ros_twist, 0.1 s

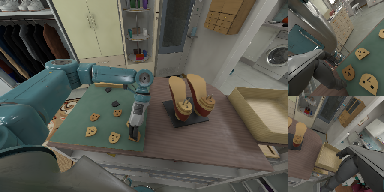R 419 -379 403, 0 0 -100, 100 0 0, 96, tips 15 -12 123, 21 106 124, 4 106 125. L 325 168 84, 0 -1 -100, 96 27 0, 60, tips 15 -9 125, 24 -85 126, 7 -84 125. Base. Head 27 45. Camera 132 37 511, 64 32 -70, 45 -89 0

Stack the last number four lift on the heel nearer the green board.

right_twist: {linear: {x: 0.000, y: 0.000, z: 0.000}, angular: {x: 0.00, y: 0.00, z: 0.00}}
right_gripper: {position: 0.096}
right_thumb: {thumb_x: 0.000, thumb_y: 0.000, thumb_z: 0.000}
right_index: {index_x: 0.000, index_y: 0.000, index_z: 0.000}
right_middle: {middle_x: 0.000, middle_y: 0.000, middle_z: 0.000}
left_twist: {linear: {x: -0.023, y: 0.022, z: -0.108}, angular: {x: 0.02, y: 0.00, z: -0.30}}
left_gripper: {position: 0.060}
left_thumb: {thumb_x: 0.000, thumb_y: 0.000, thumb_z: 0.000}
left_index: {index_x: 0.000, index_y: 0.000, index_z: 0.000}
left_middle: {middle_x: 0.000, middle_y: 0.000, middle_z: 0.000}
cmd_vel: {linear: {x: 0.000, y: 0.000}, angular: {z: 0.00}}
head: {pan: 0.00, tilt: 0.00}
